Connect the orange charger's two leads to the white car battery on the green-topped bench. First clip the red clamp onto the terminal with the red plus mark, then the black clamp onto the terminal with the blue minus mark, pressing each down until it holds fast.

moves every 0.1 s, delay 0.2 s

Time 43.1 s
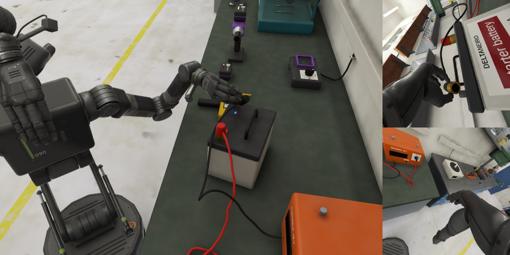C542 R418606371500600500554500416096t515488623i521606624m504606625r487607622l472604602e344599360 L537656458595522478515533593034t514474624i521433626m504417625r488430621l472410609e459713515

L498498498t502485496r500502500
L496495497
L490491496500499502500l500501500
L483488493501499505500t503489497i499513497l500501500
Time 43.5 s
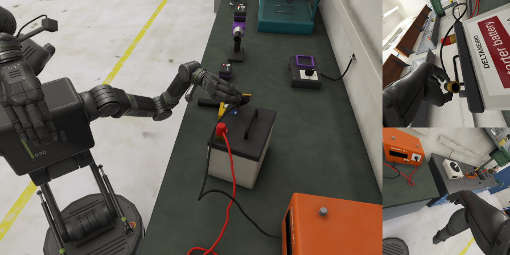C542 R418606371500600500554500416096t515488623i521606624m504606625r487607622l472604602e344599360 L537656458595522478514533593030t514472623i522432626m504421624r488432621l472413609e459713515

L476487490501499508500t502494499i499511498m500498501
L471488487501498511500t502495499i499510498l500501500
L468493486501497514500t502493498i499511497m500499500
L468497486502497515500t503490498l500501500
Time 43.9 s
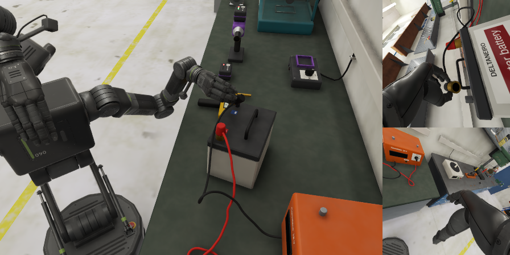C542 R418606371500600500554500416096t515488623i521606624m504606625r487607622l472604602e344599360 L531652455594528479511533594030t514472623i522433627m504421625r488432621l472414609e462709516

L469500486502498516500t501494499i499504499m500502500r500501500l500501500
L470501486502498516500t501496499m500502500
L475502488501498513500t500496499i500503499m500503500r500502500l500501500
L487501493501499507500t500495499i500504499m500503500r500502500l500501500
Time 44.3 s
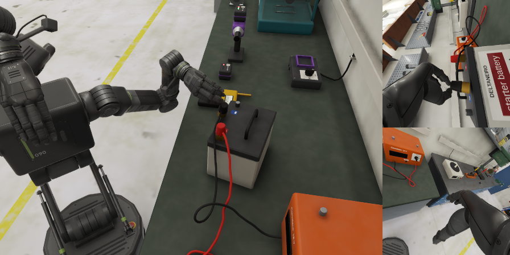C542 R418606371500600500554500416096t515488623i521606624m504606625r487607622l472604602e344599360 L519652450587546483501533595016t516463622i521444624m504420625r488433621l472415609e467701518

Lt499511503i501495502m500500501r500500501
Lt499507503i500498502m500504500r500505500l500505500
L499499499t499505503i500500502m500505500l500505500
Lm500505500r500506500l500505500
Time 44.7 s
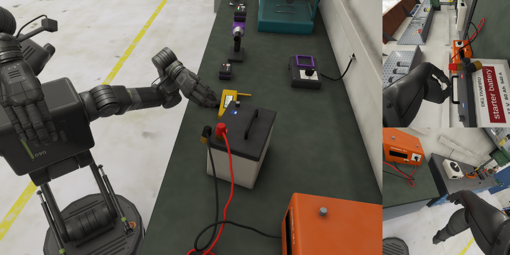C542 R418606371500600500554500416096t515488623i521606624m504606625r487607622l472604602e344599360 L512653447581556485496531595012t516461622i521446624m504423625r488434622l472417609e470696518

Lt500497500i500505500m500505500r500505500l500505500
Lt500496500i500505500m500505500r500505500l500505500
Lt500496500m500505500r500506500l500505500
Lt500496500m500505500r500505500l500505500
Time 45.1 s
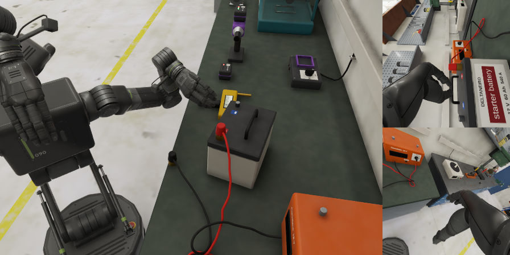C542 R418606371500600500554500416096t515488623i521606624m504606625r487607622l472604602e344599360 L512653447581556485496531595014t515466625i521446626m504429625r488441622l472423609e470696518

Lt500496500m500505500r500505500l500505500
Lt500496500m500505500l500505500
Lt500495500m500505500l500505500
Lm500505500l500505500
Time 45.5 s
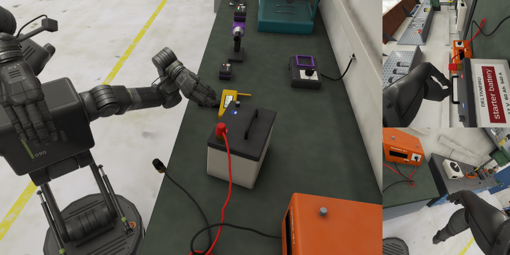C542 R418606371500600500554500416096t515488623i521606624m504606625r487607622l472604602e344599360 L512653447581556485496531595004t515462625i521449626m504435625r488447622l472430609e470696518

Lm500505500l500505500
Lm500505500l501505500
Lm500505500l501505500
Lm500505500l500505500
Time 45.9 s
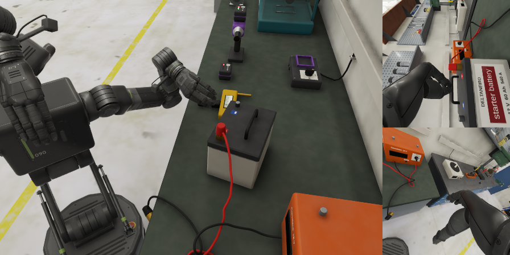C542 R418606371500600500554500416096t515488623i521606624m504606625r487607622l472604602e344599360 L512653447581556485496531595000t515459625i521448626m504441625r488449622l472436609e470696518

Lt500498499l500505500
Lt500494498i500504498m500500499l500507500
hold
Lt501494498
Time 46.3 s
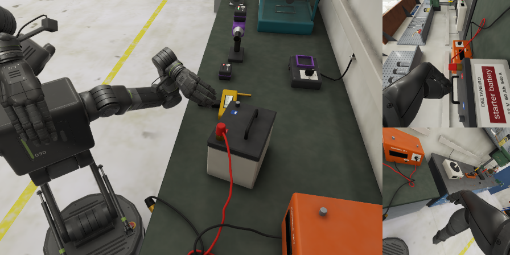C542 R418606371500600500554500416096t515488623i521606624m504606625r487607622l472604602e344599360 L512653447581556485496531595000t515459625i521448626m504447626r488449622l472442609e470696518

hold
hold
Lm500501500
hold
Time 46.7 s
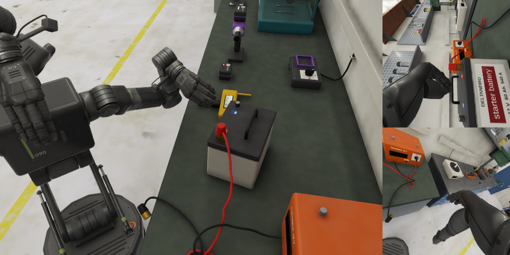C542 R418606371500600500554500416096t515488623i521606624m504606625r487607622l472604602e344599360 L512653447581556485496531595000t515457624i521448626m504446625r488449622l472447609e470696518

hold
hold
Li499504499
hold
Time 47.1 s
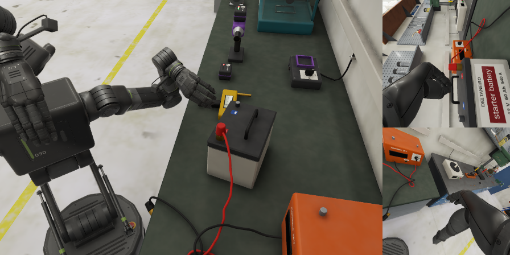C542 R418606371500600500554500416096t515488623i521606624m504606625r487607622l472604602e344599360 L512653447581556485496531595000t515457624i521448626m504447625r488449622l472447609e470696518

Lt500496499i500504499
hold
hold
hold
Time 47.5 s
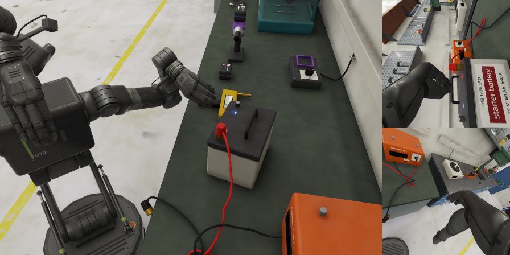C542 R418606371500600500554500416096t515488623i521606624m504606625r487607622l472604602e344599360 L512653447581556485496531595000t515457624i521447626m504447625r488449622l472447609e470696518

hold
hold
hold
hold
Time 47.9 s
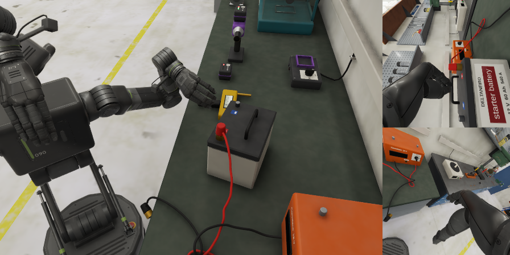C542 R418606371500600500554500416096t515488623i521606624m504606625r487607622l472604602e344599360 L512653447581556485496531595000t514457624i522448626m504447625r488449622l472447609e470696518

hold
hold
hold
hold
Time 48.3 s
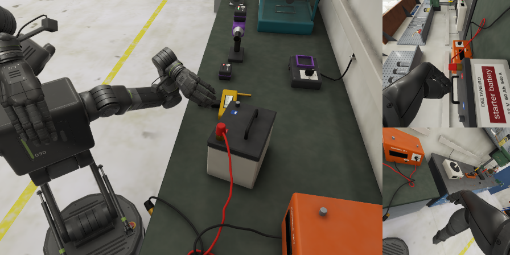C542 R418606371500600500554500416096t515488623i521606624m504606625r487607622l472604602e344599360 L512653447581556485496531595000t514457624i522448626m504447625r488449622l472447609e470696518

hold
hold
hold
hold
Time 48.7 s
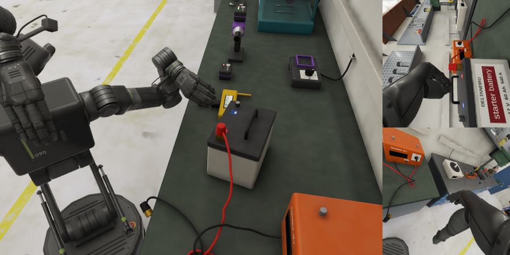C542 R418606371500600500554500416096t515488623i521606624m504606625r487607622l472604602e344599360 L512653447581556485496531595000t514457624i522448626m504447625r488449622l472447609e470696518

hold
hold
hold
hold
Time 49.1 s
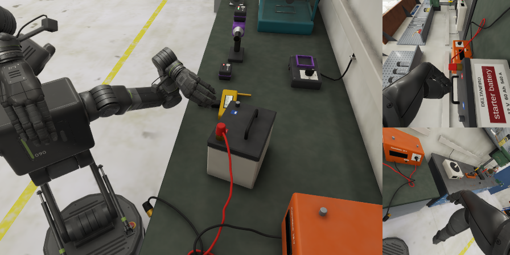C542 R418606371500600500554500416096t515488623i521606624m504606625r487607622l472604602e344599360 L512653447581556485496531595000t514457624i522448626m504447625r488449622l472447609e470696518

hold
hold
hold
hold
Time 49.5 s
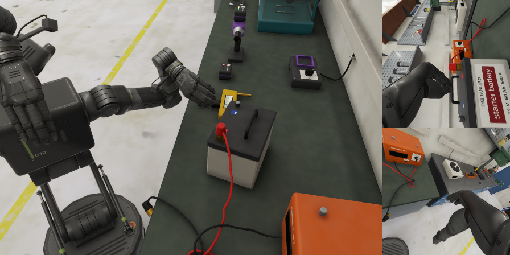C542 R418606371500600500554500416096t515488623i521606624m504606625r487607622l472604602e344599360 L512653447581556485496531595000t514457624i522448626m504447625r488449622l472447609e470696518

hold
hold
hold
hold
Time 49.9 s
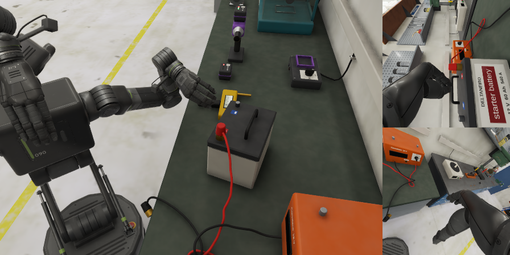C542 R418606371500600500554500416096t515488623i521606624m504606625r487607622l472604602e344599360 L512653447581556485496531595000t514457624i522448626m504447625r488449622l472447609e470696518

hold
hold
hold
hold
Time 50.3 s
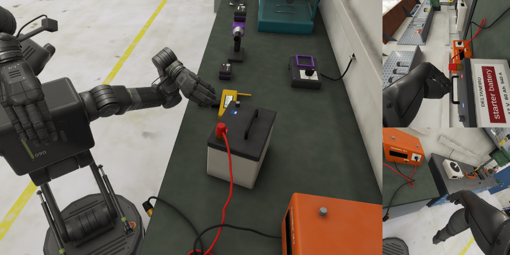C542 R418606371500600500554500416096t515488623i521606624m504606625r487607622l472604602e344599360 L512653447581556485496531595000t514457624i522448626m504447625r488449622l472447609e470696518

hold
Li499505498
hold
Li499504498
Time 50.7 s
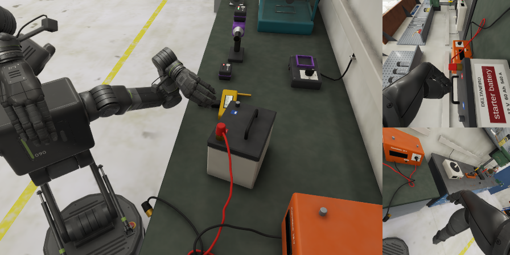C542 R418606371500600500554500416096t515488623i521606624m504606625r487607622l472604602e344599360 L512653447581556485496531595000t514457624i522448626m504447625r488449622l472447609e470696518

Li499503499
R499497500 L499496500
R498491501e501493502 L499491501e502496496
R498484501e500486503 L498484501e502491495
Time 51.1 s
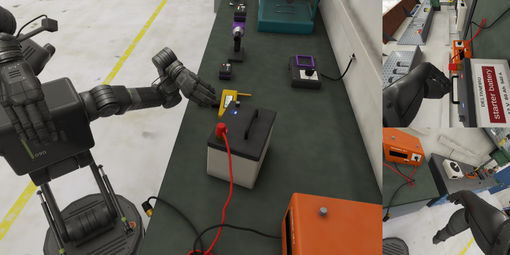C542 R418606371500600500554500416096t515488623i521606624m504606625r487607622l472604602e344599360 L512653447581556485496531595000t514457624i521448626m504447625r488449622l472447609e470696518

R497478501e499479504 L498478500499500499500e501484496
R498475500499500499500e500478506 L498474500e502479497
R499471500e501477508 L499471499e505475497
R500474499500500500500e501478507 L499473499e504476498
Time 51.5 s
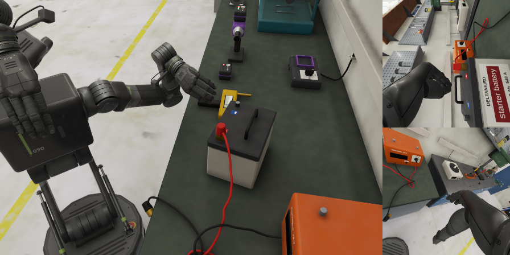C542 R417600372500600500554500416096t515488623i521606624m504606625r487607622l472604602e344594361 L512647448581556485496532595000t514457624i521447626m504447625r488449622l472447609e472692516

R499477498e500478506 L499477499e501478499
R499480497e499479503 L499479499e499480500
R499479498e499479503 L499479498e499480500
R499478498e500479504 L499478498e500479499
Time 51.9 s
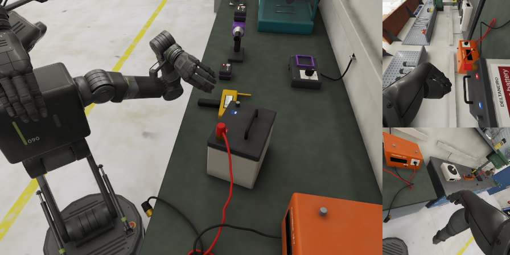C542 R417590372500600499554500416096t515488623i521606624m504606625r487607622l472604602e344585364 L512636448582556484496532595000t514457624i521447626m504447625r488449622l472447609e473682515

R500479498e500479504 L500478499e500479499
R500479498e500479503 L500478499i500504499e500479499
R500479498e501479503 L500478498e500479499
R500480498e500479502 L499480498e500480499
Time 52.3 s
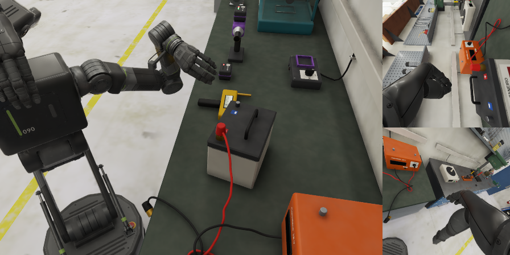C542 R417581372500600499554499416096t515488623i521606624m504606625r487607622l472604602e343576365 L512628448582556484496532595000t514457624i521447626m504447625r488449622l472447609e473673515

R500481498e500480502 L499480498501500500500e499481499
R499479498e501479502 L500478498e501479498
R499478498e501479502 L500477498e501480497
R500479497e501479502 L500478498e500481497
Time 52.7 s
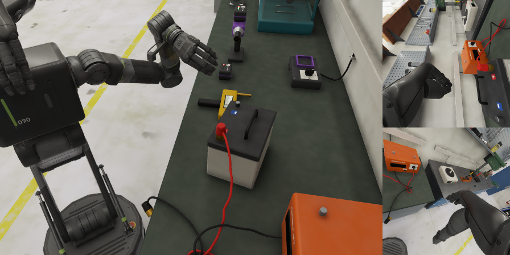C542 R417573372500600499554500416096t515488623i521606624m504606625r487607622l472604602e343568366 L512620448582556485496532595000t514457624i521448626m504447625r488449622l472447609e473665515

R500480497e501479501 L499479498e500482496
R500483498e501481499 L499483499e498486496
R499488498501500500500e501485497 L499488499e497492495
Le498498495
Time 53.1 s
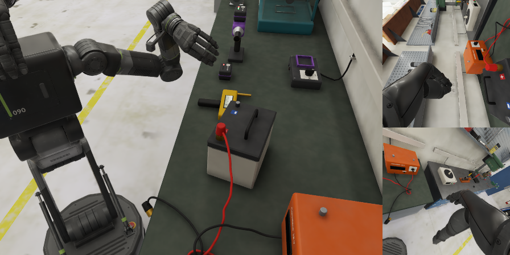C542 R418565371500600499554499416096t515488623i521606624m504606625r487607622l472604602e343559366 L512611447582556485496531595000t514457624i521448626m504447625r488449622l472447609e473657514

hold
hold
Lt501497498
hold
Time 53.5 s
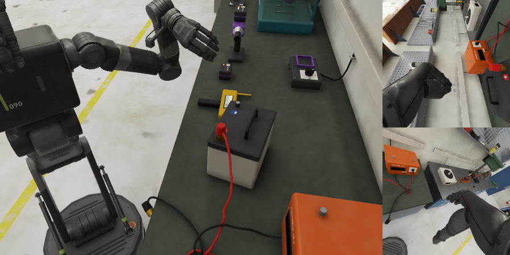C542 R418562371500600500554500416096t515488623i521606624m504606625r487607622l472604602e343556365 L512609447582556485496531595000t514457624i521448626m504447625r488449622l472447609e473655512

L499498499
L498501497500499501500t501500500i500499500m500497501r500497500l499497501
L497505494500499503500t500513502i501487502m500486502r499488501l498487502
L494513488500498505500t500528501i501471501m500476501r500476501l499473501
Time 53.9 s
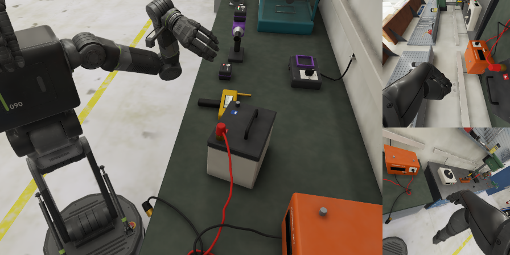C542 R418562371500600500554500416096t515488623i521606624m504606625r487607622l472604602e343556365 L512608447582556485496531595000t514457624i521448626m504447625r488449622l472447609e473655512

L490522482499496508500t500530500i500471499m500474499r500475500l500475500
L486531475499494511500t500522499i499481498m500483499r501483499
L484538471499493513500i499491498m500491499r500490499l502490498
L483542468499492514500t501504500i499497499m500497500r500493499
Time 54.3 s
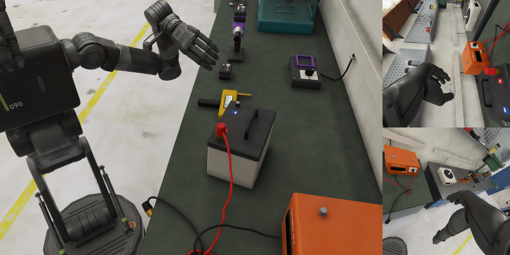C542 R418562371500600500554500416096t515488623i521606624m504606625r487607622l472604602e343556365 L510614443578561487491532594041t514481625i522424627m504425626r487427623l471423611e472655512

L482543467499492515500t501501500
L482543467499493515500
L483542468498493515500r500499500
L483543467498493516500
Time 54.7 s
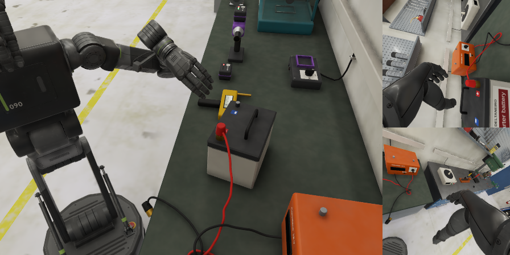C542 R418562371500600500554500416096t515488623i521606624m504606625r487607622l472604602e343556365 L504631431566575494475530592060t515491625i521415625m504416625r487416621l473414609e473653513

L483544467499492516500
L483544468499492516500e512497478
L483544468499493515500e505519469
L480544468498493515500e498535464
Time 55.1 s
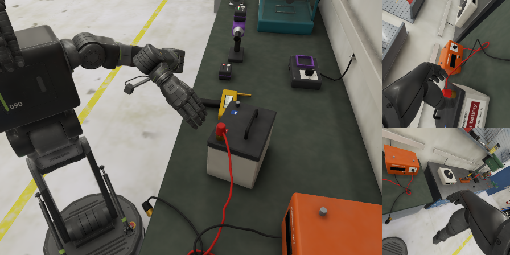C542 R418562371500600500554500416096t515488623i521606624m504606625r487607622l472604602e343556365 L497650418549587498459525588060t515491624i521415625m504416625r487415621l473414609e478647510

L479544470498492515500
L475544474496491514500
L469543480494490512500
L463541488492488510500
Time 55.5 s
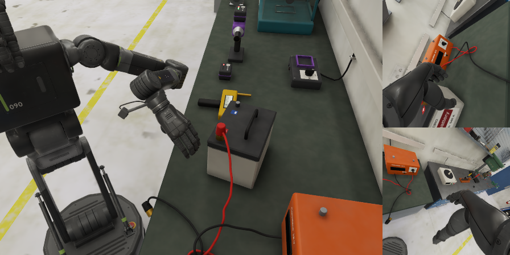C542 R418562371500600500554500416096t515488623i521606624m504606625r487607622l472604602e343556365 L489668406529596500445517582060t515491624i521415625m504416625r487415621l473414609e479658496

L458539496490486508500
L456536500489485507500
L455534502488485506500
L456533502488485505500
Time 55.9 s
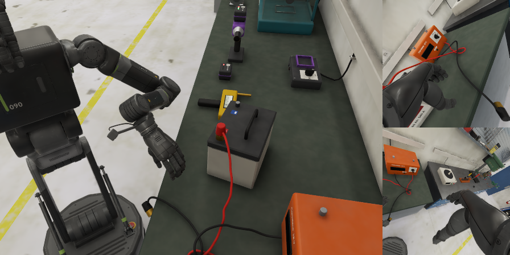C542 R418562371500600500554500416096t515488623i521606624m504606625r487607622l472604602e343556365 L476685400515599493430516570060t515491624i521415625m504416625r487415621l473414609e469673491

L456534502489484505500
L461532503489484505500
L469529504488484504500e458514516
L478525505488485502500
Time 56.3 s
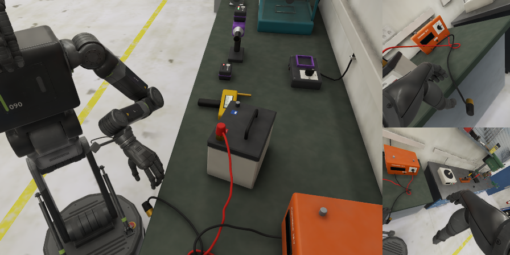C542 R418562371500600500554500416096t515488623i521606624m504606625r487607622l472604602e343556366 L458699400510597479416520550060t515491624i521415625m504416625r487415621l473414609e450687494

L485521506488485500500
L491519507488484500500
L496517508488484499500
L498516508488484499500
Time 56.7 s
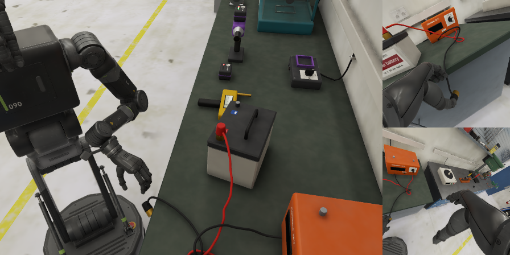C542 R418562371500600500554500416096t515488623i521606624m504606625r487607622l472604602e343555365 L448710401513593465406523527060t515491624i521415625m504416625r487415621l473414609e434691500

L499516508488484499500e478502507
L499516507488484499500e479502504
L500516507488483499500e478502502
L500515507488483499500e477502500
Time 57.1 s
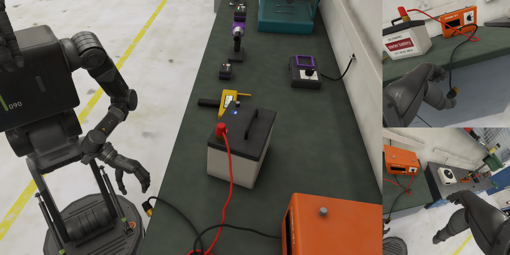C542 R417562371500600500554500416096t515488623i521606624m504606625r487607622l472604602e343555365 L447717404524586454404527500060t515491624i521415625m504416625r487415621l473414609e423692504

L500516507488484499500e479502498
L500516507488484499500e480503495
L500517506488483499500e484504492
L501517504489484499500e495505488
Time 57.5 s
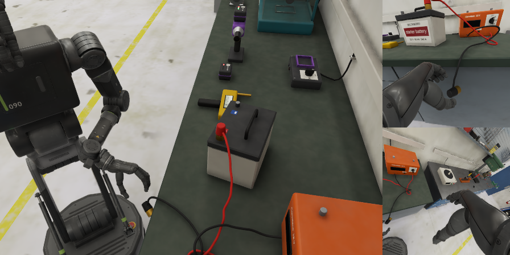C542 R417562371500600500554500416096t515488623i521606624m504606625r487607622l472604602e343555365 L447723407536577447407526474060t515491624i521415625m504416625r487415621l473414609e414693504

L502516502490486499500e500505487
L504513500492489499500
L502510500494493500500
L502505500497496500500
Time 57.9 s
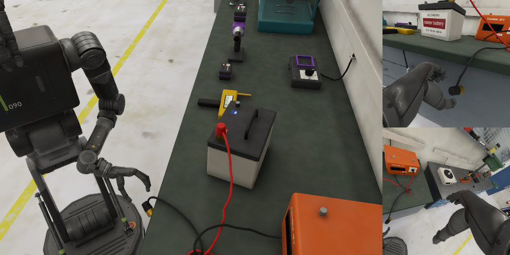C542 R417562371500600500554500416096t515488623i521606624m504606625r487607622l472604602e343555366 L448729409550567445416522451060t515491624i521415625m504416625r487415621l473414609e411695500

hold
hold
hold
hold
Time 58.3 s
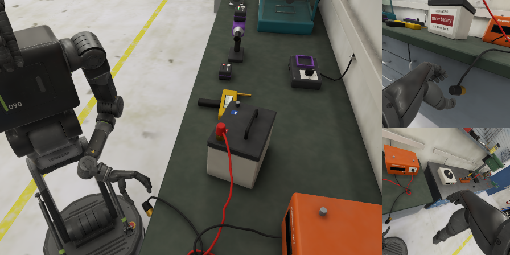C542 R417562371500600500554500416096t515488623i521606624m504606625r487607622l472604602e343555366 L449732409554564445420519444060t515491624i521415625m504416625r487415621l473414609e409696498

hold
L500500499
hold
L500500500
L500500500
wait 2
L501502498498501499500t500495500i500505500m500505500r500505500l500505500
L503505496495501497500
L505508493493501495500t500495500i500505500m500505500r500505500l500505500
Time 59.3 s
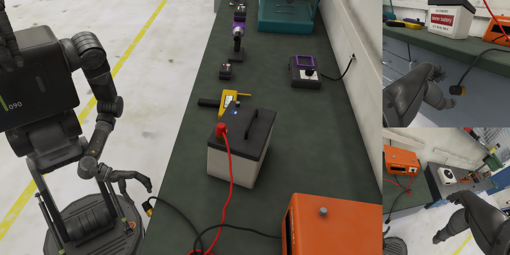C542 R417562371500600500554500416096t515488623i521606624m504606625r487607622l472604602e343555366 L449733409554564445420519444060t515491624i521416625m504416625r487415621l473414609e409695498

L507510490493502495500t500496500i500505500m500505500r500505500l500505500
L509511489495502496500t500496500i500505500m500505500r500505500l500505500
L510510489496501498500t500496500i500505500m500505500r500505500l500505500
L507508491t500496500i500505500m500505500r500505500l500505500
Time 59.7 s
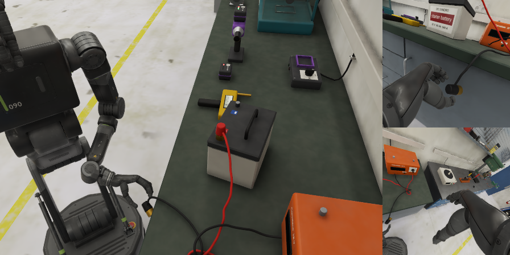C542 R417562371500600500554500416096t515488623i521606624m504606625r487607622l472604602e343555366 L452736406556555438420519444047t515485625i521423625m504423625r487422621l473421609e411696496

L505505493t500496500i500505500m500505500r500505500l500505500
Lt500496500i500505500m500505500r500505500l500505500
Lt500495500i500505500m500505500r500505500l500505500
Lt500495500i500505500m500505500r500505500l500505500
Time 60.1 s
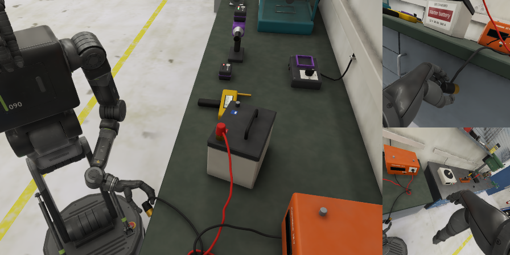C542 R417562371500600500554500416096t515488623i521606624m504606625r487607622l472604602e343555366 L455739403557553437420519444036t515480625i521429625m504429625r487429621l472428609e413697492

Lt500495500i500505500m500505500r500505500l500505500
Lt500495500i500505500m500505500r500505500l500505500
Lt499499500i500501500m500501500r500505500l500505500
Lt500489498i500504499m500502499r500504500
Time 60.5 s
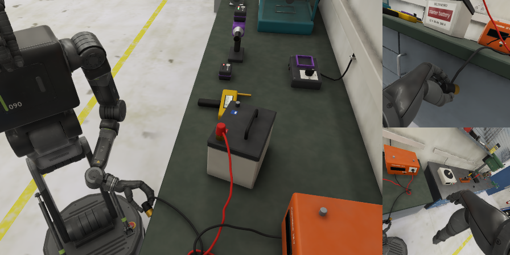C542 R417562371500600500554500416096t515488623i521606624m504606625r487607622l472604602e343555366 L455739403557553437420519444027t516476625i521434626m504435626r487435621l472434609e413697492

Lt501480494i500508497m500504498
Lt502474491i500512496m500507497
Lt502477492
Lt502477492i499515495m501511496r500502500l500501500
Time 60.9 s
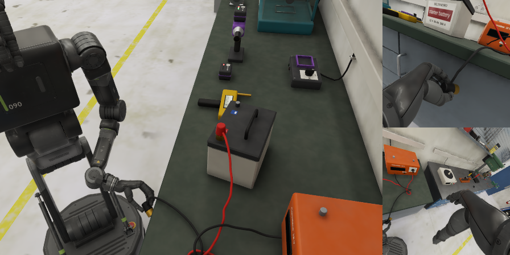C542 R417562371500600500554500416096t515488623i521606624m504606625r487607622l472604602e343555366 L455739403557553437420519444024t515473624i521434625m504434626r487439621l472438609e413697492

Lt502478493
hold
L500498499
L500495499502502500500
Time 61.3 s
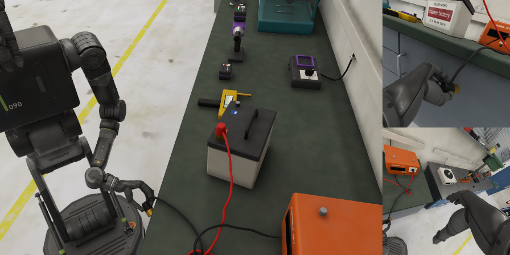C542 R417562371500600500554500416096t515488623i521606624m504606625r487607622l472604602e343555366 L455739403557553437420519444023t515472624i521435625m504434626r487441621l472439609e413697492

L500489500504504500500
L500482500506506500500
L500473500508508500500
L500466500510511501500e517493518
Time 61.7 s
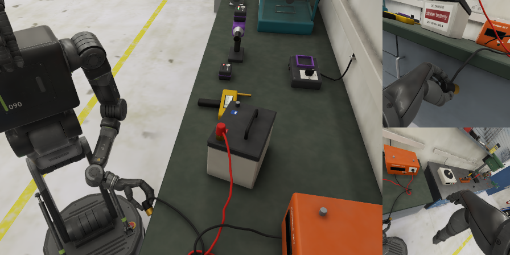C542 R417562371500600500554500416096t515488623i521606624m504606625r487607622l472604602e343555366 L455736403554555437418521447023t515472624i521435625m504434626r487441621l472439609e414697494

L500460500512513501500e521492518
L500458500513514501500e522491516
L500456499513515501500e522492512
L501456499513515500500e523493508
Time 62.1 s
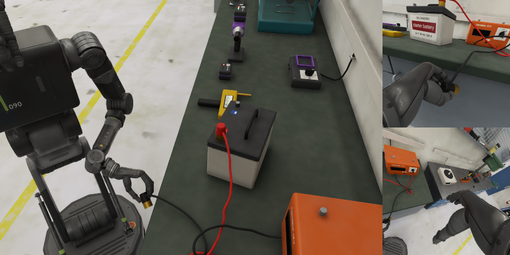C542 R418562371500600500554500416096t515488623i521606624m504606625r487607622l472604602e343555366 L454723403543565438410526464023t516472624i521435625m504434626r487441621l472439609e419694500

L503456499513514500500e525494502
L506457499513514500500e528494497
L511458498514514501500e533493493
L518459498514515501500e539491489
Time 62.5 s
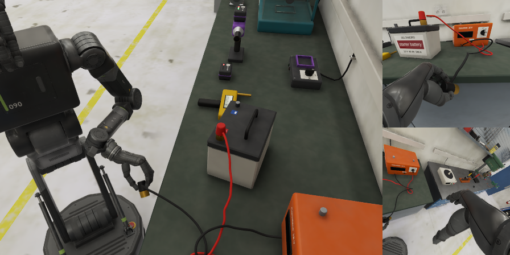C542 R418562371500600500554500416096t515488623i521606624m504606625r487607622l472604602e343556365 L455706404530577444405529488023t516472624i521435625m504435626r487441621l472439609e428691504

L527460497513515501500e546485487
L536464496513514501500e551479488
L543464497513514501500
L545464498513514501500
